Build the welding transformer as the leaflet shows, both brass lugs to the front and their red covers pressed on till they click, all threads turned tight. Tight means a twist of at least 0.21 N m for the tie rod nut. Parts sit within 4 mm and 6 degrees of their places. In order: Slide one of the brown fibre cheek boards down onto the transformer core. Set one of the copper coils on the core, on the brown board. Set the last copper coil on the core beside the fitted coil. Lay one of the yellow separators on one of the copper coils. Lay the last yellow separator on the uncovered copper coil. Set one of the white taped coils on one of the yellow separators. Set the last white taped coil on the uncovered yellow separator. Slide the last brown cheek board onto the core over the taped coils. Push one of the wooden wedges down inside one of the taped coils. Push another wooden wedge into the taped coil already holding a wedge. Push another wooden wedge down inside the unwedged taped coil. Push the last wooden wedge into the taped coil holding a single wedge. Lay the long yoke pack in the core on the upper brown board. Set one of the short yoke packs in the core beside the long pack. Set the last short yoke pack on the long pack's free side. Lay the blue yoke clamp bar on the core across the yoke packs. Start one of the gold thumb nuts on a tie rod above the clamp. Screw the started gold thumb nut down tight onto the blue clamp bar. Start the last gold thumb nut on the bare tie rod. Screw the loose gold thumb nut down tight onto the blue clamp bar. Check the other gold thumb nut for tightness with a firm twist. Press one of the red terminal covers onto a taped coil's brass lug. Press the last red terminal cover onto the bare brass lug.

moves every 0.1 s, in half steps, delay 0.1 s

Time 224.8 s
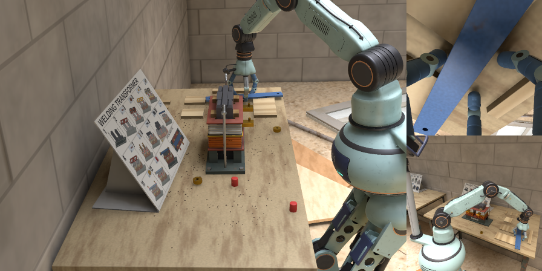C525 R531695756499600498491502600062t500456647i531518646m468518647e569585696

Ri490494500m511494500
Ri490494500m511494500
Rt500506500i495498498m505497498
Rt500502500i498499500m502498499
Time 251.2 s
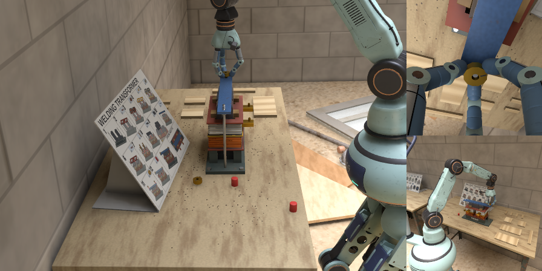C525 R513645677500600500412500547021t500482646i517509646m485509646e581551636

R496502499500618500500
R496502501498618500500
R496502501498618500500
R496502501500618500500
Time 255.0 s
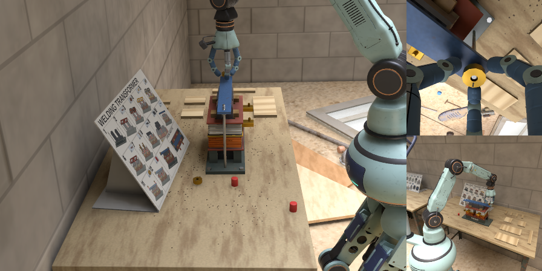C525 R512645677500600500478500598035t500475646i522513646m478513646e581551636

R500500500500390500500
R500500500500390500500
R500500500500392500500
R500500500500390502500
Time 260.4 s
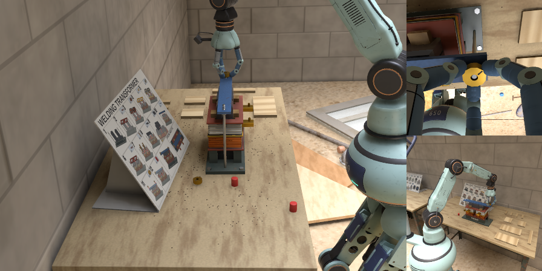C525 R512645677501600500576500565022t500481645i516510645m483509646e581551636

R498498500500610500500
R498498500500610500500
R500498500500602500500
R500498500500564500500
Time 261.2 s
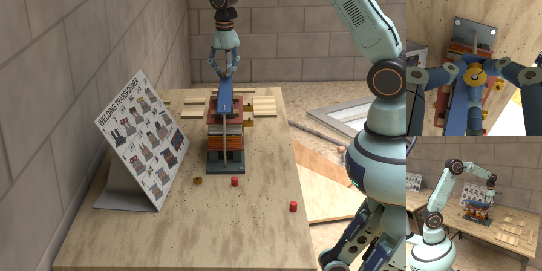C525 R512645677500600500595500469022t500482645i517510646m483510646e581551636

R500498500500490500500t500502499i497499499m503498499
R500498500500452500500t500499500i501500500m499501500
R500498500500414500500t500497500i503501500m497502500
R500500500500394500500t500497500i503501500
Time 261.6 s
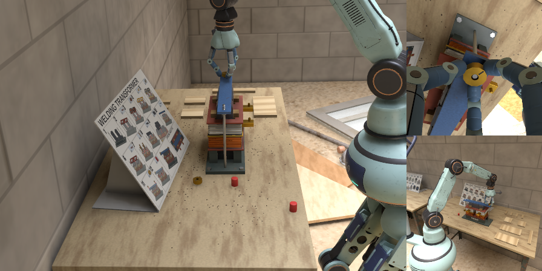C525 R512645677500600500600500493025t500481645i517511646m482511646e581551636

R500500500500390500500
R500500500500392500500t500498500
R500500500500390500500t500497501i502501501m499501501
R500500500500390502500t500497501m498501501
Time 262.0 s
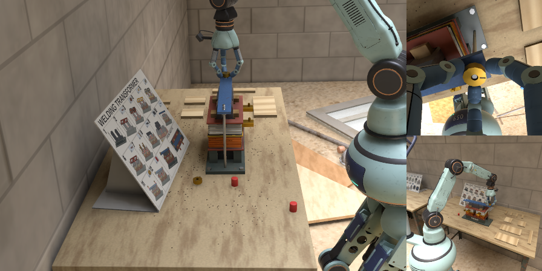C525 R512645677501600500566500575030t500477646i520512646m480512646e581551636

R500500500500390502500
R500500500502390500500
R500500500502390500500t500499500i501500500
R500500500500390500500
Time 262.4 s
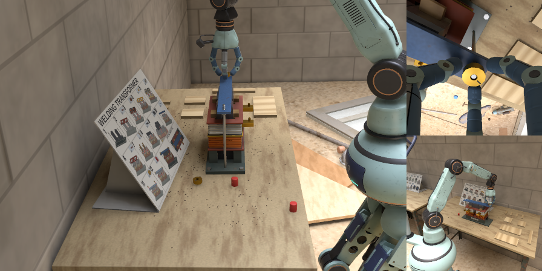C525 R512645677500600500488500599034t500475646i521513647m478513647e581551636

R500500500500392500500
R500500500500392500500
R500500500500390500500
R500500500500390500500
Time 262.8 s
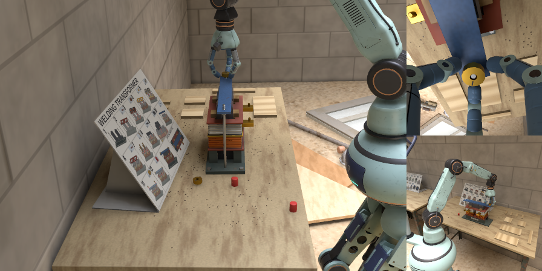C525 R512645677500600500425500567035t500475646i522512647m478513647e581551636

R500500500500390500500
R500500500502390500500
R500500500502392500500
R500500500500390500500
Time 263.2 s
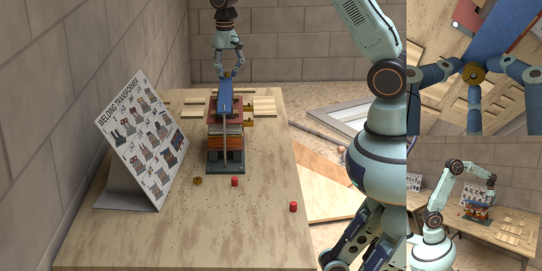C525 R512645677500600500402500480035t500475646i522512647m478513647e581551636

R500500500500390500500
R500500500500390500500
R500500500500392500500
R500500500500390500500
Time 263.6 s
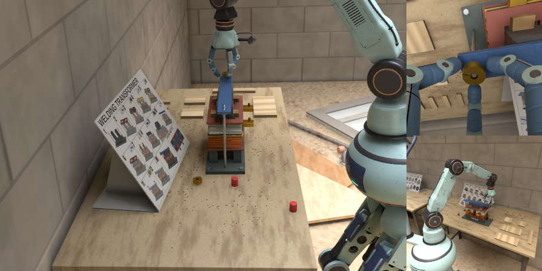C525 R512645677501600499449500414035t500475646i522512647m478513647e581551636

R500500500502390502500
R500500500502390502500
R500500500500390500500
R500500500500390500500
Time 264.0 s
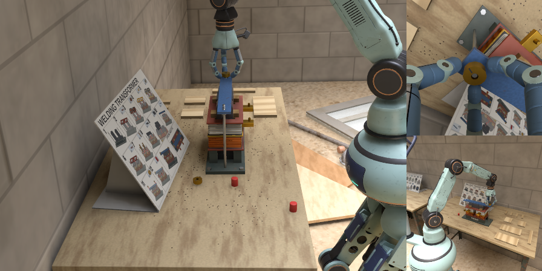C525 R512645677500600499529499404035t500475646i522512647m478513647e581551636

R500500500502398500500
R500500500502436500500
R500500500500478500500
hold
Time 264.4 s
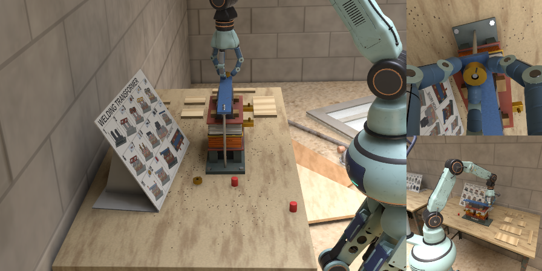C525 R512645677501600500571500429035t500475646i522512647m478513647e581551636

hold
Rt500505500i495497500m505497500
Rt500502500i498499499m502499499
Rt500504498i493496497m506496497
R500500500500508500500t500504500i495498500m504497500
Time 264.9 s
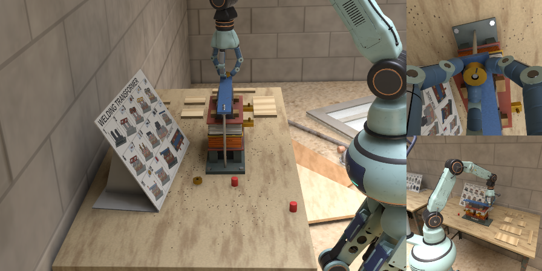C525 R512645677501600500571499429029t500478646i519511646m481511646e581551636

R500500500500546500500i501501501m502498501
R500500500500586500500m497501501
R500500500500604500500t500499500i498499499m501499499
R500500500498610500500t500504498i492495497m507496497
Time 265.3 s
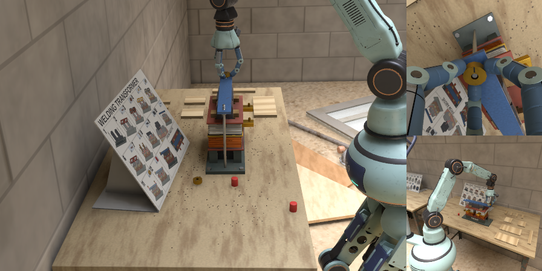C525 R512645677500600500543500410026t500480647i519511647m482510647e581551636

R500500500498610500500t500508496i487492494m512493494
R500500500500608500500t500510496i485492493m513492494
R500500500500610500500
R500498500498610500500i486494493
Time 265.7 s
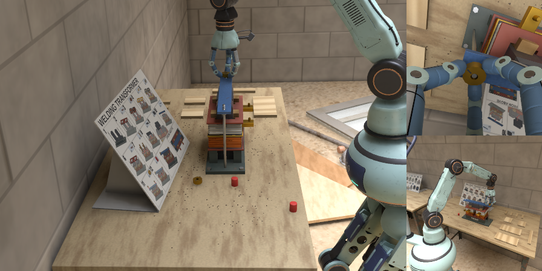C525 R512645677500600500453500412022t500481646i518509646m485510646e581551636

R500498500498610500500t500509496m511492494
R500500500500610498500
R500500500500610498500
R500498500500608500500
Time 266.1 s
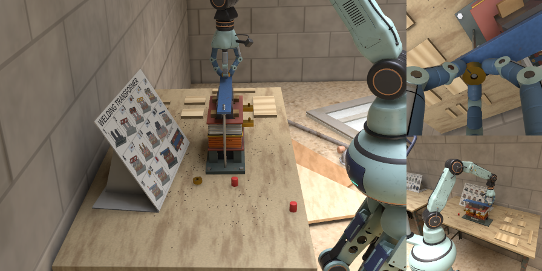C525 R512645677500600500406500465022t500481646i517509646m484510646e581551636

R500498500498610500500
R500498500498610500500
R500498500500610500500
R500498500500612500500
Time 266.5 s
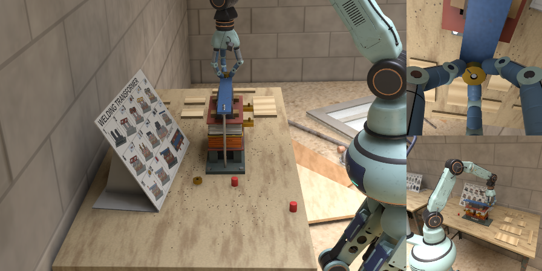C525 R512645677500600499416501554022t500481646i517509646m484509646e581551636

R500498498500610500500
R498498498500608500500
R498498500500610500500m511491494
R500498500500610500500
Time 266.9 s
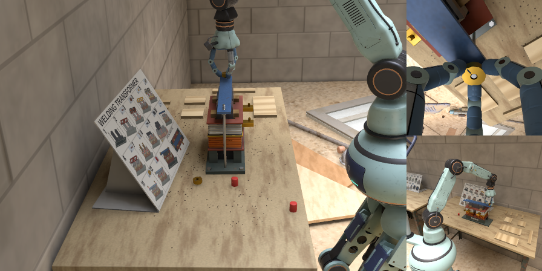C525 R512645677501600500483500599022t500481646i516509646m484509646e581551636

R500498500500610502500
R498498498500610502500
R498498498500610500500
R498498500498610500500
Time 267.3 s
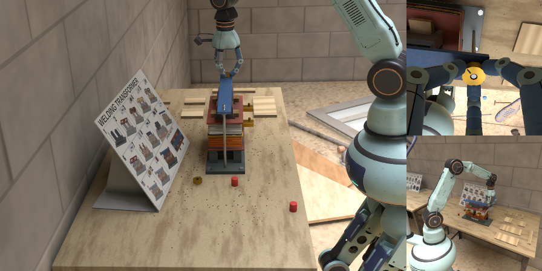C525 R512645677500600500562500579022t500481646i516510646m484509646e581551636

R498498500498610500500i488492494m512491493
R498498500500608500500
R498498500500608500500
R498498500500602500500
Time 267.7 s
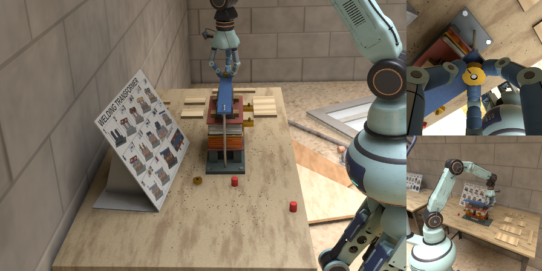C525 R512645677500600500600500509022t500481646i516510646m484509646e581551636

R498498500500566500500
hold
hold
hold
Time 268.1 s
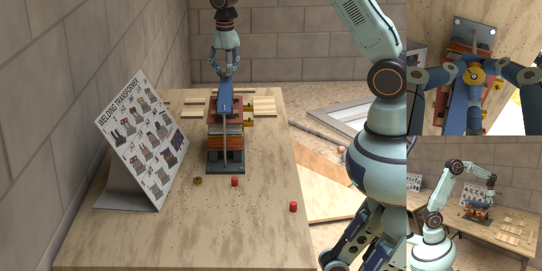C525 R512645677501600500595499469022t500481646i517509646m484509646e581551636

R498498500t500504498i494496497m506495497
R498498500500492500500t500499500i499500500m501500500
R498498500500454500500t500498500i502501500m498501500
R498498500500412500500t500496500i503502500m496502500
R500500500502394500500t500496500
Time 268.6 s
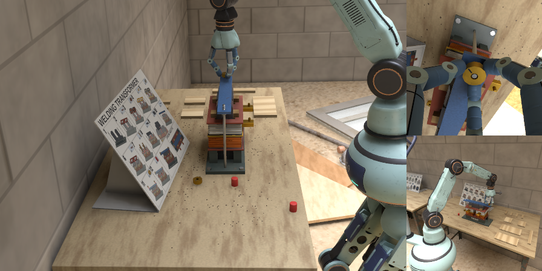C525 R512645677501600500600499493026t500479646i518511647m482510646e581551636

R500502500502390502500t500498500i502501500
R500500500500390500500t500499500i502501500m498501500
R502500500500390500500t500499500
R500500500500390500500m499501500
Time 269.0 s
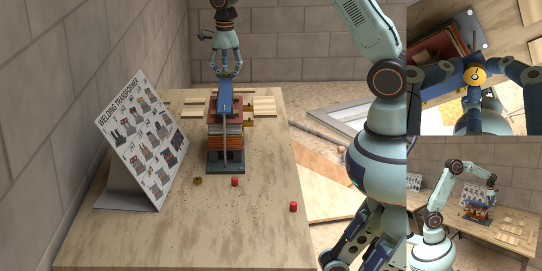C525 R512645677500600500573500568032t500476646i521512647m479512646e581551636

R500500500500390500500t500498500
R500500500500390500500i501500500
R500500500500392500500
R500500500500390500500
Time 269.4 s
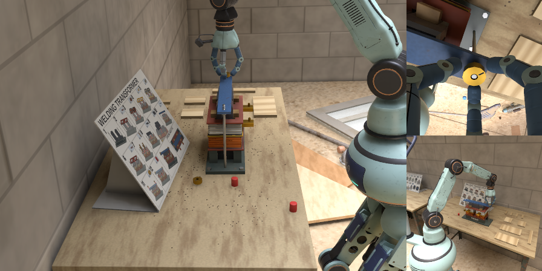C525 R512645677500600500509500600034t500475646i521512647m479512646e581551636

R500500500500390500500t500500501
R500500500500392500500
R500500500500390500500m499500500
R500500500500390500500
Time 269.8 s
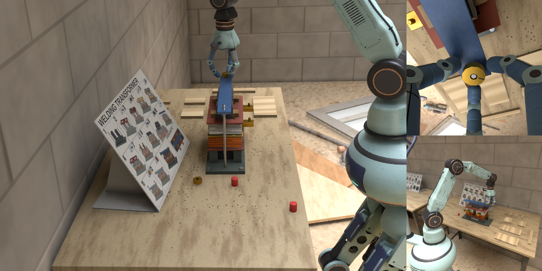C525 R512645677500600499426501567035t500474647i522512647m479512646e581551636

R500500500500390502500
R500500500500390502500
R500500500502390500500
R500500500502392500500
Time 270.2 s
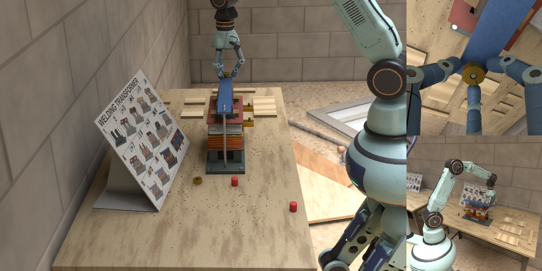C525 R512645677500600499400500490035t500474647i522512647m478512646e581551636

R500500500500390500500
R500500500500388500500
R500500500502390500500
R500500500502392500500
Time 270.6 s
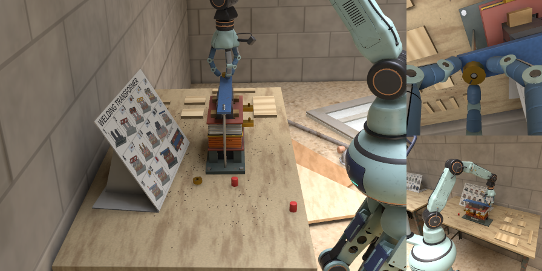C525 R512645677500600499441500420035t500474647i522512647m478512646e581551636

R500500500500392500500
R500500500500392500500
R500500500500392500500
R500500500500390500500
